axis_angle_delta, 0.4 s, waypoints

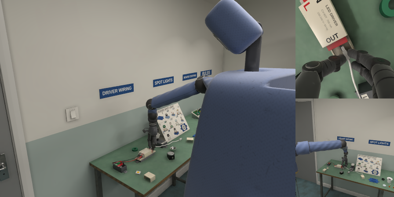R 923 -330 850, -8 8 -99, 93 -34 -10, 5, tips 0 -7 176, 15 14 179, -15 26 178. Base. Camera -215 597 1584, 77 -60 -22, -62 -79 -2

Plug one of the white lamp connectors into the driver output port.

position: -0.1 0.5 -0.1; rotation: -0.33 0.91 0.25 0.4; gripper: 0.0; thumb: 0.0 0.9 -0.5; index: 0.0 -1.5 -0.5; middle: 0.0 -0.2 0.0
base: 0.0 0.0 0.0
